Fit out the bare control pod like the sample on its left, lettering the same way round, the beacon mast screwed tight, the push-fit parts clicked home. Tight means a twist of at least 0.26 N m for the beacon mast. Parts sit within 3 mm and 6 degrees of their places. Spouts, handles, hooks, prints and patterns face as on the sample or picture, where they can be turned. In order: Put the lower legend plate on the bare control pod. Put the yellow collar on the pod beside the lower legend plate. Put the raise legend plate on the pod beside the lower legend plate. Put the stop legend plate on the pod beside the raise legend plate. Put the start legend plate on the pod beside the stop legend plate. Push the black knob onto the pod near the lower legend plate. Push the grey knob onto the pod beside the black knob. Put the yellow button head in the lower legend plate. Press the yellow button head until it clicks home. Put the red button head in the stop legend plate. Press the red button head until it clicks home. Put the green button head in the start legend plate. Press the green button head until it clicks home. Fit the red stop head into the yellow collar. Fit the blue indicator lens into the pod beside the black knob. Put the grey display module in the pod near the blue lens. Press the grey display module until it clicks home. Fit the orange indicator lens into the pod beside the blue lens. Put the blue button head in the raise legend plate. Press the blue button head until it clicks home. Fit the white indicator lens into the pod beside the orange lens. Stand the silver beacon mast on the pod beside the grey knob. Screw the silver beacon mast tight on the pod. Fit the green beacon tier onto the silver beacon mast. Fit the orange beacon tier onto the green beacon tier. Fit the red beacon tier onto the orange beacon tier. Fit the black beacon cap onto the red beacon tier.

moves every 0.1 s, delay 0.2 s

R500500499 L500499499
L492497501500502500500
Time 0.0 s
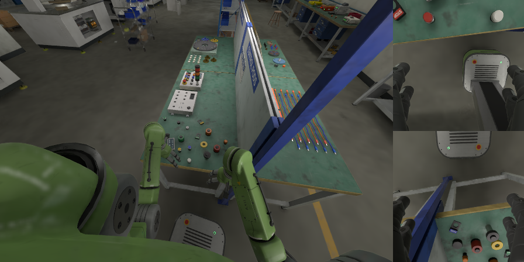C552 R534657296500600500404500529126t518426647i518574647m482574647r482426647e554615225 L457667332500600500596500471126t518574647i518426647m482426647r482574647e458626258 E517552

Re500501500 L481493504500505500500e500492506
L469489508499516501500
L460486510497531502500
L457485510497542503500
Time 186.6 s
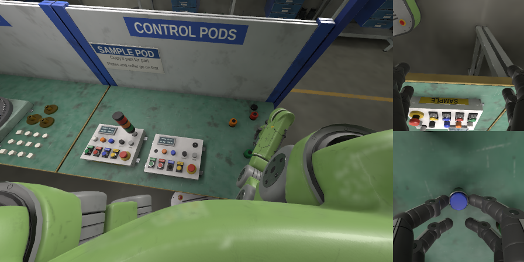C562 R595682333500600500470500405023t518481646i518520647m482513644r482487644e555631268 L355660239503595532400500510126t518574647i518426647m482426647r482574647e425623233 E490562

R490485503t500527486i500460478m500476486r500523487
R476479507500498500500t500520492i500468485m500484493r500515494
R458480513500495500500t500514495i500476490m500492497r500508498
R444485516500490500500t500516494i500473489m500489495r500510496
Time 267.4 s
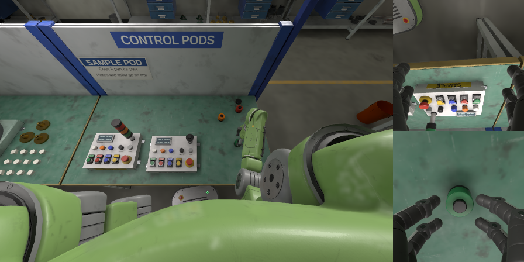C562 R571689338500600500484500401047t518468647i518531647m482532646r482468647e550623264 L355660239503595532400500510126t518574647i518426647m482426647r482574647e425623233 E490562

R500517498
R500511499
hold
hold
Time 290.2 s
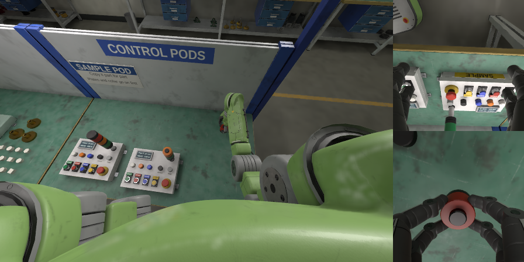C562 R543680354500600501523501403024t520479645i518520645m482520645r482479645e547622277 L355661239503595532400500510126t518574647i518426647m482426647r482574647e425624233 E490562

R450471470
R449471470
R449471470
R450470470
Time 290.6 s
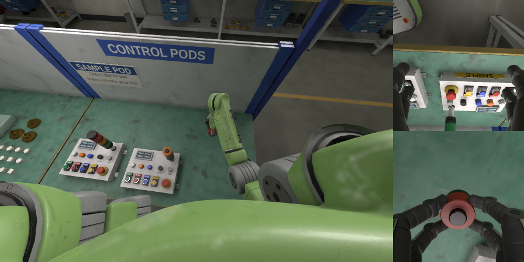C562 R522668342500600501523501403024t520479645i518520645m482520645r482479645e544619269 L355661239503595532400500510126t518574647i518426647m482426647r482574647e425624233 E490562

R450470469
R449471469
R449472470
R449473470
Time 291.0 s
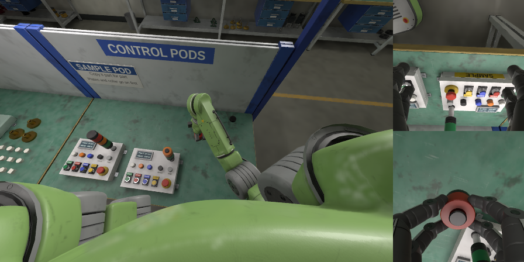C562 R501656330500600501523500403024t520479645i518520645m482520645r482479645e541614267 L355661239503595532400500510126t518574647i518426647m482426647r482574647e425624233 E490562

R449475469
R448479469t498528486i501460477m501461477
R451486471
R463499478
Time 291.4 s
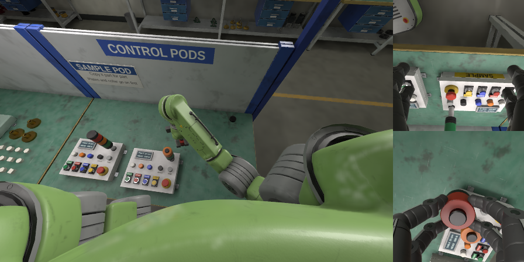C562 R480645317501600500523500403024t520479645i518520645m482520645r482479645e534608269 L355661239503595532400500510126t518574647i518426647m482426647r482574647e425624233 E490562

R478510486
R492509494
R499503498
hold
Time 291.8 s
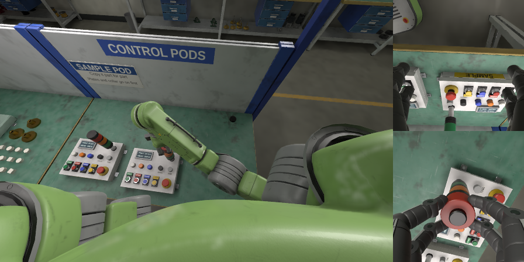C562 R464644308501600500523500403025t519479645i518520645m482520645r482479645e526608270 L355661239503595532400500510126t518574647i518426647m482426647r482574647e426624233 E490562

hold
hold
hold
R501500500
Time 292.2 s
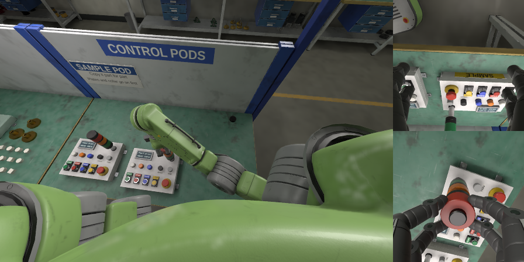C562 R463644307500600500523500403025t519479645i518520645m482520645r482479645e525609270 L355661239503595532400500510126t518574647i518426647m482426647r482574647e425624233 E490562

hold
hold
hold
R502502499501501501500e503500498
R503505499e505503497
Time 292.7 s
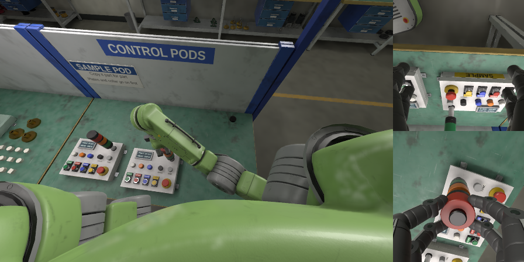C562 R463645307500600500523500403025t519479645i518520645m482520645r482479645e526609270 L355661239503595532400500510126t518574647i518426647m482426647r482574647e425624233 E490562

R503506499501500501500e504504497
R502506499e502503498
R501505499e501501499
R501504499e501500499
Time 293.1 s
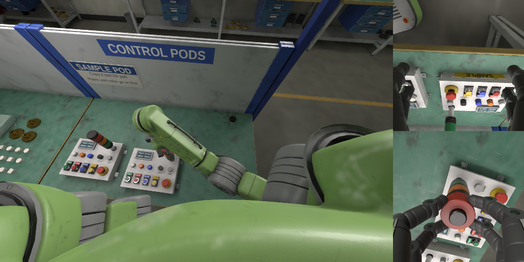C562 R464646308499600501522501403025t519479645i518520645m482520645r482479645e527610270 L355661239503595532400500510126t518574647i518426647m482426647r482574647e425624233 E490562

R501502500e501500500
hold
hold
hold
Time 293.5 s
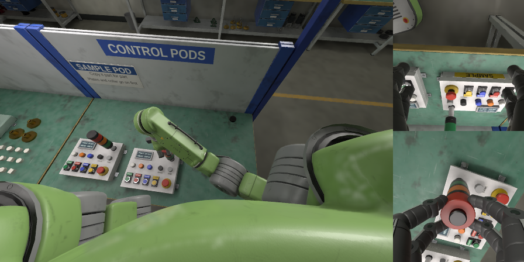C562 R464648307499600501523501403025t519479645i518520645m482520645r482479645e527610269 L355661239503595532400500510126t518574647i518426647m482426647r482574647e425624233 E490562

hold
hold
R502500500
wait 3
R502502500
R503505500
R503508500
R504511500499500499500
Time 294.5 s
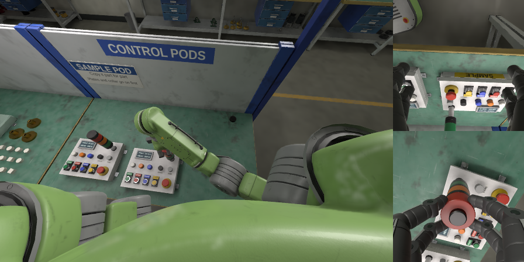C562 R464649308499600501523501403025t519479645i518520645m482520645r482479645e528610269 L355661239503595532400500510126t518574647i518426647m482426647r482574647e426624233 E490562

R505514500t499529485i501460477m501460476r501541475
R505515500499500498500i500458475m500459476r500541476
R505515500
hold
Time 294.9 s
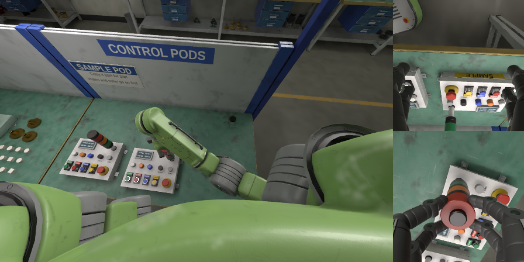C562 R464650308498600501523501403024t519480645i518520645m482520645r482479645e528611270 L355661239503595533400500510126t518574647i518426647m482426647r482574647e425624234 E490562

hold
R506519500
R507522500499500498500
R507523500
hold
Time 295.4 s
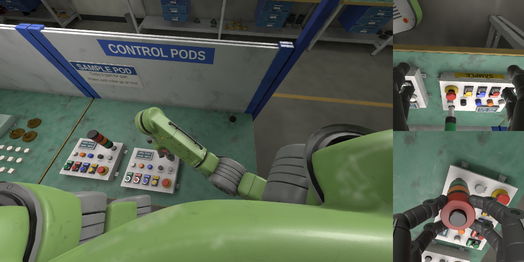C562 R464650308498600501523501403024t519480645i518520645m482520645r482479645e527611270 L355661239503595533400500510126t518574647i518426647m482426647r482574647e425624234 E490562

hold
hold
R505514500499501499500
R503506501500501500500
R502502501
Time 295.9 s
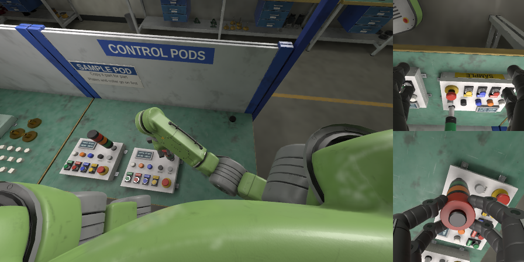C562 R463650309498600501523501403024t519479645i518520644m482520645r482479645e527611271 L355661239503594533400500510126t518574647i518426647m482426647r482574647e425624235 E490562

R502499500
hold
Rm500458475r500542475
hold
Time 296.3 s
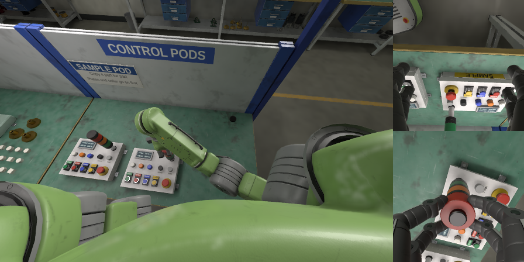C562 R464649307498600501522501402024t519479645i518520645m482520645r482479645e528611269 L355661239503595532400500510126t518574647i518426647m482426647r482574647e426624233 E490562

hold
R502497500
R502494500
hold
hold
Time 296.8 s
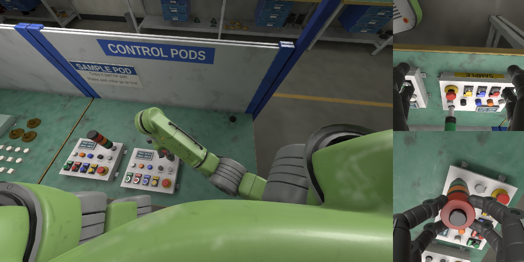C562 R464649307498600501522501402024t519479645i518520645m482520645r482479645e528611269 L355661239503595532400500510126t518574647i518426647m482426647r482574647e426624233 E490562

hold
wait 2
R502502500
R502505500
R502505500
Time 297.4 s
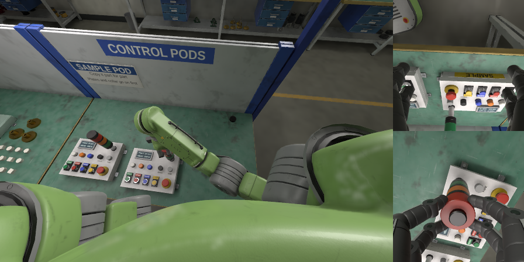C562 R464648307498600501522501402024t519479645i518520645m482520645r482479645e528610269 L355661239503595532400500510126t518574647i518426647m482426647r482574647e425624233 E490562

R502504500
R503507500500499499500
R504511500
R504513500500500498500
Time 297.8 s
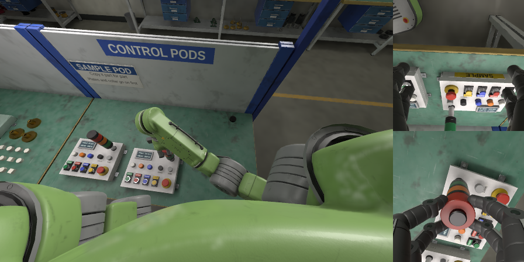C562 R464649308498600501522501402024t519479645i518520645m482520645r482479645e528611269 L355661239503595532400500510126t518574647i518426647m482426647r482574647e425624233 E490562

R505515500
R505515500499500498500
hold
hold
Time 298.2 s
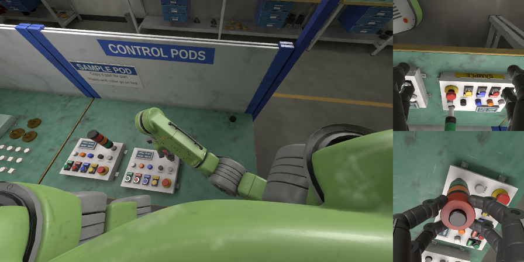C562 R464650308499600501522501403024t519479645i518520645m482520645r482479645e527611270 L355661239503595533400500510126t518574647i518426647m482426647r482574647e425624234 E490562

R504508500500500500500t499523490i500467484m500467484r500533484
R503502500t500508497i500487496m500488496r500513496
R502501500500500500500t500499500i500500501m500500501r500500501
R502500500t500499500i500501500m500501500r500499500
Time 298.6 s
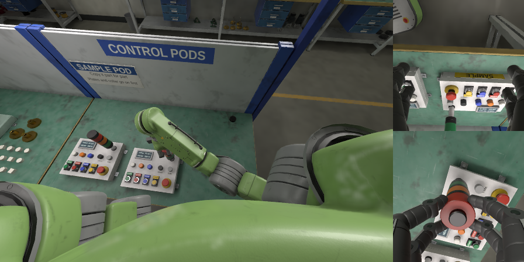C562 R464649308499600501522501403024t519479645i518520645m482520645r482479645e527611270 L355661239503595532400500510126t518574647i518426647m482426647r482574647e425624234 E490562

R503500500t500499500i500501500m500501500r500499500
R503498500t500499500i500501500m500501500r500499500
R504487501t499494500i500507500m500506500r500495500
R507476505t499490501i500510500m500509500r500492500
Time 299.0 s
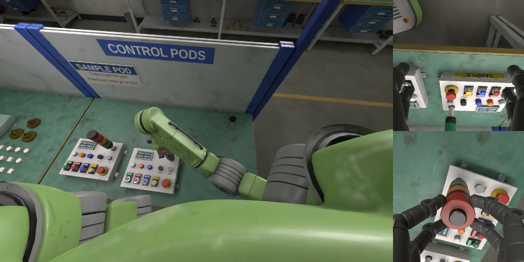C562 R464649307499600500523501403029t520477645i518522645m482523646r482476646e528611269 L355661239503595532400500510126t518574647i518426647m482426647r482574647e426624233 E490562

R521474516t499493501m500510500r500491500
R536483528500501500500i500505501m500505501r500495501e513491504
R545502535500503500500
R547519538500504500500
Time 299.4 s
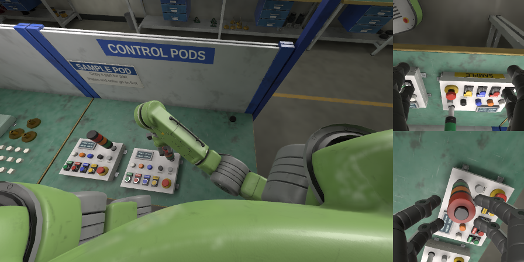C562 R467642310498600501523501403046t519468646i518531646m482531646r482469646e529605270 L355661239503595532400500510126t518574647i518426647m482426647r482574647e426624233 E490562

R548529538500505499500m500499500r500501500
R548531538501505499500
R548531537501506499500
R549530537501506499500
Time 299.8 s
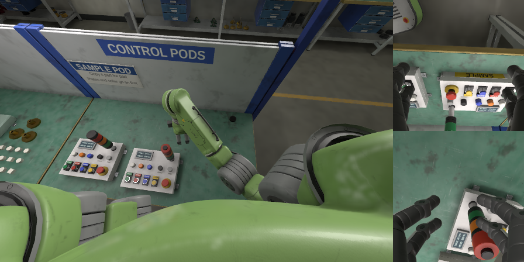C562 R486646326498600500517500402049t519468646i518533647m482533647r482467647e535610271 L355661239503595532400500510126t518574647i518426647m482426647r482574647e425624233 E490562

R549529537501506499500
R549529537501506499500
R550529536501506500500
R551529536501506500500
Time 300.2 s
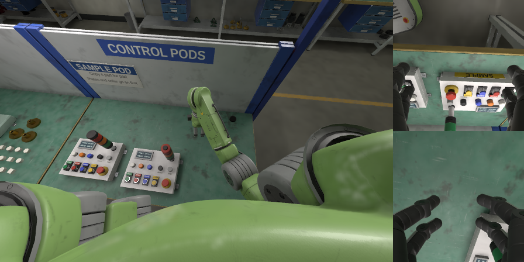C562 R505659342499600500509500400049t519468646i518533647m482533647r482467647e539616275 L355661239503595532400500510126t518574647i518426647m482426647r482574647e425624233 E490562

R551528536501505499500
R551526536501505499500
R552525535501506499500
R553524535501506500500
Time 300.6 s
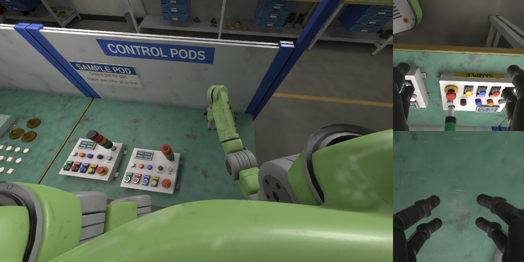C562 R526671357499600500501500400049t519468646i518533647m482533647r482467647e543620282 L355661239503595532400500510126t518574647i518426647m482426647r482574647e425624233 E490562

R554524534501506500500
R555523534501506499500
R553524533501505499500
R549524531
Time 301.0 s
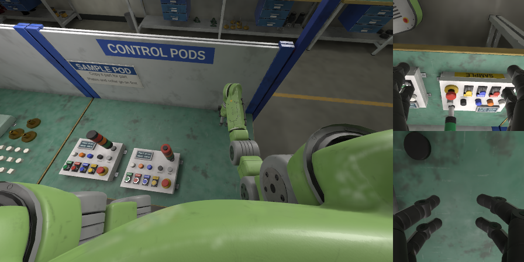C562 R547681371499600500493500400049t519468646i518533647m482533647r482467647e548621294 L355661239503595532400500510126t518574647i518426647m482426647r482574647e425624233 E490562

R537522523
R524517515502501499500
R511510507
R503503502
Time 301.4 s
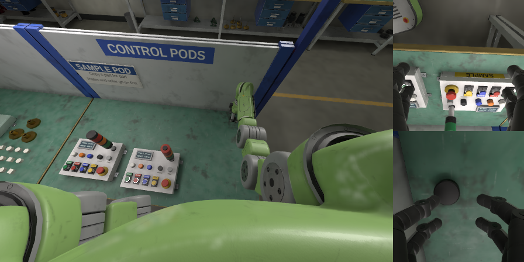C562 R566691383499600499489499401049t519468646i518533647m482533647r482467647e556617308 L355661238503595532400500510126t518574647i518426647m482426647r482574647e425624233 E490562

hold
R499499499500500500500
hold
hold
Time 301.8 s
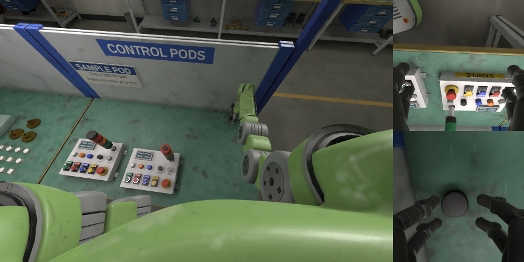C562 R569694386500600501488501401049t519468646i518533647m482533647r482467647e557616310 L355661238503595532400500510126t518574647i518426647m482426647r482574647e425624233 E490562

hold
hold
hold
hold
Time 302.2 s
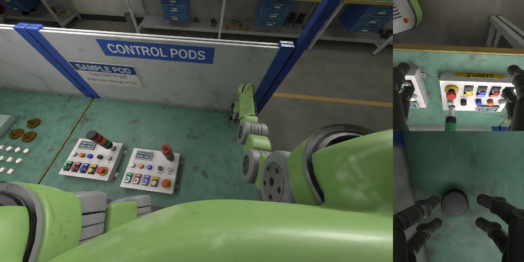C562 R569694385500600500488500401049t519468646i518533647m482533647r482467647e557616311 L355661238503595532400500510126t518574647i518426647m482426647r482574647e425624233 E490562

hold
R500509501
R499517503
R499521503
R499517503
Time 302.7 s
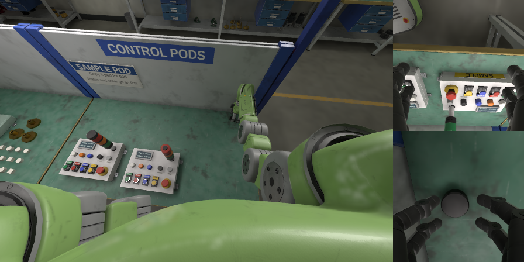C562 R569697386500600500488500401049t519468646i518533647m482533647r482467647e557616311 L355661238503595532400500510126t518574647i518426647m482426647r482574647e425624233 E490562

R500511501
hold
hold
hold
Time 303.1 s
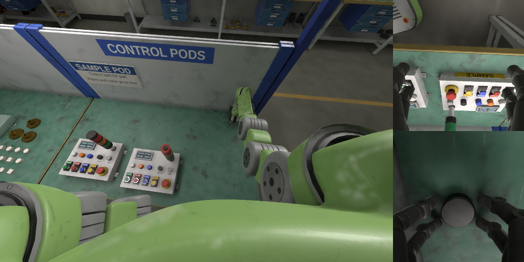C562 R568703387500600500488500401049t519468646i518533647m482533647r482467647e557615315 L355661238503595532400500510126t518574647i518426647m482426647r482574647e425624232 E490562

hold
Rt500502501i500497500m500497500r500503500
Rt500507501i500492500m500492500r500508500
Rt500512500i500488500m500488500r500512500
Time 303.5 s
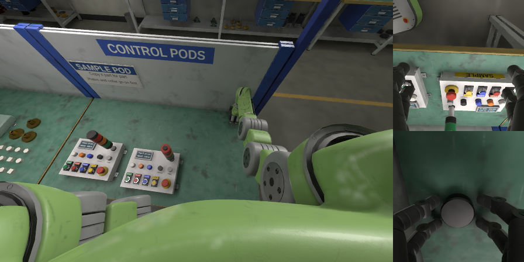C562 R568703387500600500488500401049t519468646i518533647m482532647r482467647e557615315 L355661238503595532400500510126t518574647i518426647m482426647r482574647e425624233 E490562

Rt500504499i500495499m500495499r500505499
Rt500514495i500479493m500479493r500521493
Rt500526488i500463482m500464482r500536482
R499498499t500527488i500464482m500464482r500536482
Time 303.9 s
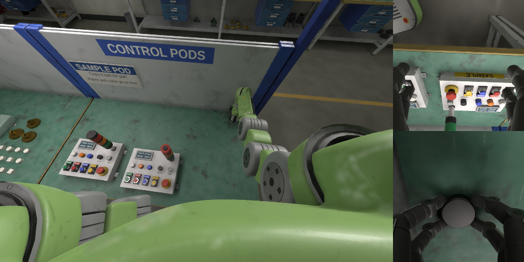C562 R568703387500600500488500401033t519475646i518525646m482524646r482476646e557615315 L355661238503595532400500510126t518574647i518426647m482426647r482574647e425624233 E490562

R494490496t499523490i500468485m500470486r500532485
R486481491t499522491r500531486
R473473482500499500500t499523490i500466483m500468485r500533484
R461467475500498500500t499527488i500462480m500464481r500537481
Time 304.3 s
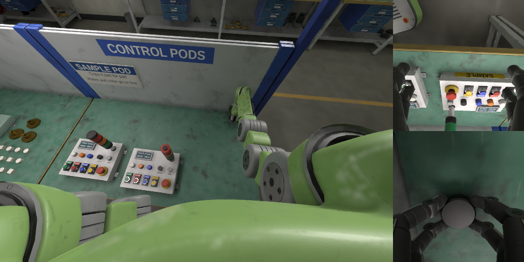C562 R567700386500600500488501401028t519478645i518522645m482521645r482479645e556615313 L355661238503595532400500510126t518574647i518426647m482426647r482574647e425624232 E490562

R454466471499496500500t499530485i500458476m500460477r500541477
R451467470499496501500t499531484i500456474m500458475r500543475
R451468470499495501500r500542475
R451469470499495500500t498530485m500458476
